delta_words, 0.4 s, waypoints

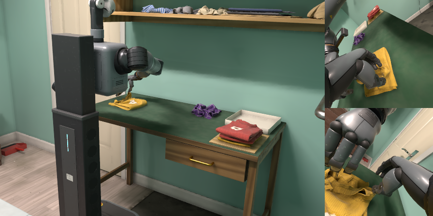R -238 545 2226, -24 95 19, -75 -30 59, 36, tips 16 21 124, 26 73 125, 6 73 124, -15 74 121. L -311 551 2123, 0 100 1, -91 -1 41, 36, tips 17 -21 123, 26 -73 125, 6 -73 125, -15 -74 121. Base. Camera 637, 1 29 96, 100 -3 0

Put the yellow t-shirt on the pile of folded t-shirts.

R up 8 tipaway 0 close 1t500500500i500500500m500500500r500500500 L left 4 up 8 tipaway 0 close 1t500500500i500500500m500500500r500500500 B500500500
